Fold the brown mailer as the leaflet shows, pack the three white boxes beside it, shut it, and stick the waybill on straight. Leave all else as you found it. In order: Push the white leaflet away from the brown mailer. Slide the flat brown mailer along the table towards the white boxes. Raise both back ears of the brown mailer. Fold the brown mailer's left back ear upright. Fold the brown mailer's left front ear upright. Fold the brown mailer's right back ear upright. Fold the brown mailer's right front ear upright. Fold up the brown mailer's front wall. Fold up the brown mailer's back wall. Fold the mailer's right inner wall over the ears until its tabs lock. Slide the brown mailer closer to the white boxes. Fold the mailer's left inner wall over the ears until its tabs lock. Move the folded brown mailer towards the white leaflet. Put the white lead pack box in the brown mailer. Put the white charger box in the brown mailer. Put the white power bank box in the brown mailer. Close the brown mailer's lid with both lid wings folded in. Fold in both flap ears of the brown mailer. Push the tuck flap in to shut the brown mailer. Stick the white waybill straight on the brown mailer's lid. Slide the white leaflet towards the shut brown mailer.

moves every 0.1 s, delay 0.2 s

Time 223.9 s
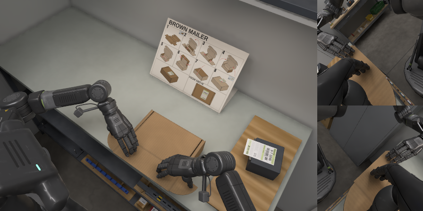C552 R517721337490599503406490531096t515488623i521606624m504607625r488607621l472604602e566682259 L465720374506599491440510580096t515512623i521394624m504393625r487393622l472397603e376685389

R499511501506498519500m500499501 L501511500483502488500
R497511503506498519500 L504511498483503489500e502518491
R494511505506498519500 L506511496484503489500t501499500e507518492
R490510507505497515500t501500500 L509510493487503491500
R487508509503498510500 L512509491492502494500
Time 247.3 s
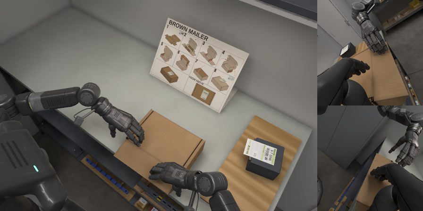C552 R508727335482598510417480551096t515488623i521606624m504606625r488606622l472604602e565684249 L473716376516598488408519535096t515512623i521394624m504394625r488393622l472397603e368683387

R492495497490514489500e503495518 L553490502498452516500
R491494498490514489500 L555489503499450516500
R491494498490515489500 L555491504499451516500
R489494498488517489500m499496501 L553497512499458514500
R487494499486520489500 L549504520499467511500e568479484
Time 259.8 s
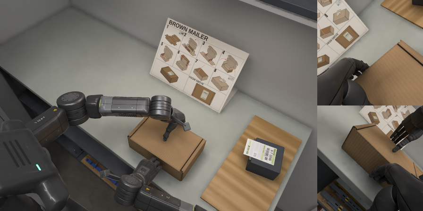C552 R490739348504600507541492591083t516498625i521595626m504597625r488597622l473598606e549702288 L517723390487598486436481425089t515500624i521398625m504394625r488398622l473404606e428679384

R532437492478469503500t500512500i500489500m500488500r500488500l500489502 L467472513503518497500t499496500r500506500l499505501
R535440500483474502500t500511500i500489500m500488500r500488500l500488500 L457471508504521496500t500496500i500499500r500506500l499503500e450491519
R536450509490484500500t500510500i500488500m500488500r500488500 L447472501506525496500t500496500i500498499r500505500l499499499e438491518
R538462519497495498500t500509500i500488500m500488500r500488500l499491499 L437472494508528495500t500496500r500505500l499497498
R539472526503504495500t500510500i500494500m500495500r500495500l499489500 L428473488509531494500t500496500r500505500l499497498
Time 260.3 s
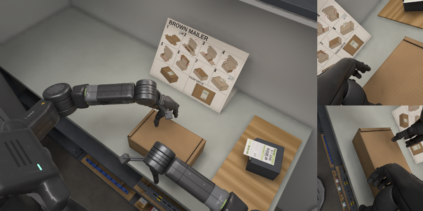C552 R502714343503596472499529596047t515515625i521577626m504578625r488578622l473582610e562678286 L506711396489599493420487442083t515494624i521399626m504393625r488405621l473417611e414674391

R539477531506510494500t500503500i500496500m500495500r500496500l500494500 L423474485510533494500t500496500i500496499r500505500l499497498
R538481533508511494500t500504500l500495500 L422476484510533494500t500496500r500505500l499492498
R538483533507510494500t500503499i500497499m500498500 L425477484510531494500r500505500
R536485531505504493500t500502500i500499500l500499500 L432479486509528494500t500497500r500505500
R534488529502496493500t500501500l500499500 L442482488507524495500r500505500
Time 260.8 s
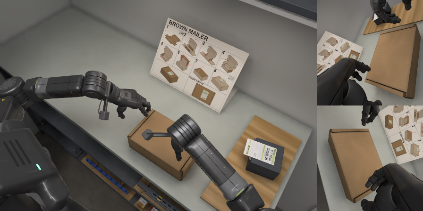C552 R521700355508596474505526597025t515526625i521566626m504566625r488566622l473570609e564669286 L474699392500599513401502488077t515488624i521398625m504393625r488413621l473416611e374671392

R530492526497487492500 L455486491505520497500t500498500r500505500
R526496522492477492500e495485516 L467490493504514498500t500498500r500505500
R521499518487468491500e492485521 L480493495502509499500r500505500
R518502515483460490500 L490496497t500498500r500505500
R516505513479454490500 L497498499500502500500r500505500
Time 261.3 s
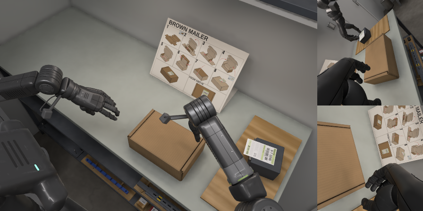C552 R537695370522594475496526596022t515528624i521565626m504565625r488566622l472568609e563664291 L448691387514596523404508526075t515485624i521396625m504393625r488421621l472410609e344665379

R516505512478452490500 Lr499505500
R515505511478451490500 Lt500503500r499500501l500497499
R515505510478451490500 Lt501492499i500506502m500504501r500473500l500491496
R515504508479454490500 Lt500502500i500501500m500502500r500487501l500502500
R513503506483462492500 Lt500498500i500503500m500504500r500507499l500505502
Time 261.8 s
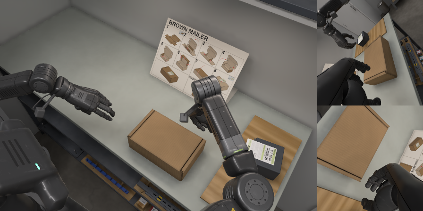C552 R546697377556579475444558559022t515528624i521565626m504565625r488566622l472568609e556659304 L446690387516596523405509530074t515483624i521396625m504393625r487428622l472409609e341664377

R509502504488473495500 Lt499499500i500502499m500503499r500502499l500506502
R505500501494486497500 Lt500499500i500504500m500504500r500500499l500503500
R502499499498495499500 Lt500499500i500505500m500505500r500502499
Lt500499500i500505500m500505500r500505499l500503499
L500499498i500505500m500505500r500505500l500503500
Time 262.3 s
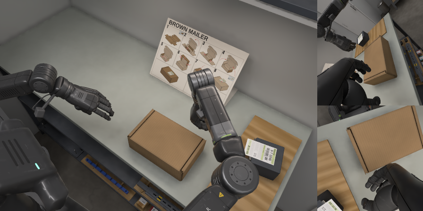C552 R552698381573567492433574507022t515528624i521565626m504565625r488566622l472568609e549656312 L445690387516596523405509530066t515481624i521402625m504398625r487418622l473413610e341664377

Li500505500m500505500r500505500l499504500
Lt500499500i500505500m500505500r500505500l499505500
Lt500499500i500505500m500505500r500505500l500504500
R501499498 L501498497t500498500i500505500m500505500r500505500l500504500
Lt500503500i500505500m500505500r500505500l500505500
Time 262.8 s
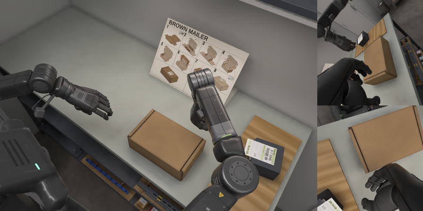C552 R552698381574567493433574505022t515528624i521565626m504565625r488566622l472568609e549656312 L445690387516596523405509530057t515480624i521410625m504406625r487424622l472419609e341664377

Lt500504500i500505500m500505500r500505500
Li500505500m500505500r500505500l500505500
Li500505500m500505500r500505500l500505500
Lt500501500i500505500m500505500r500505500l500505500
Li500505500m500505500r500505500l500505500 B501500499
